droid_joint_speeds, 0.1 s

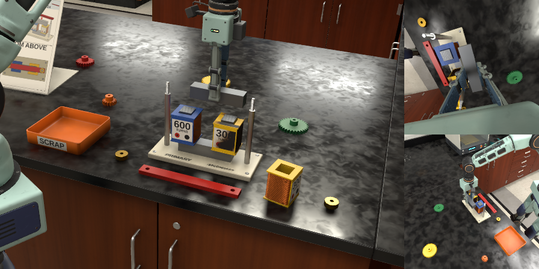R joints -7 40 -4 78 3 63 64, 611 40 155, -1 0 -100, 88 47 -1, 29. Torso joints 440. Base. Camera -178 -747 649, 60 64 -48, 74 -67 5

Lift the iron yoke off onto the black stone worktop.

[-0.06, 0.49, 0.01, -0.39, 0.02, -0.10, 0.07, 1.00, 0.001, 0.000, 0.000, 0.00]
